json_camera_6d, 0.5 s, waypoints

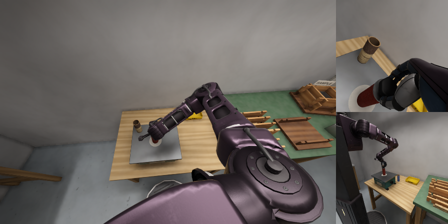R -88 120 688, 0 61 80, -26 -77 58, 35, tips 12 15 104, 18 63 106, 3 61 105, -11 56 102, -23 58 92. Base. Head -25 53. Camera 928, 0 -60 -80
{"arm": {"position": [-0.088, 0.120, 0.688], "rotation": [-0.966, 0.205, -0.160, -0.260, -0.769, 0.584], "gripper": 0.035, "thumb": [0.012, 0.015, 0.104], "index": [0.018, 0.063, 0.106], "middle": [0.003, 0.061, 0.105], "ring": [-0.011, 0.056, 0.102], "little": [-0.023, 0.058, 0.092]}, "base": [0.000, 0.000, 0.000], "head": [-0.434, 0.929]}

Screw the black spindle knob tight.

{"arm": {"position": [-0.089, 0.121, 0.688], "rotation": [-0.694, -0.574, 0.434, 0.720, -0.559, 0.412], "gripper": 0.019, "thumb": [0.016, 0.034, 0.101], "index": [0.017, 0.050, 0.103], "middle": [0.003, 0.057, 0.104], "ring": [-0.011, 0.056, 0.102], "little": [-0.023, 0.058, 0.092]}, "base": [0.000, 0.000, 0.000], "head": [-0.433, 0.929]}
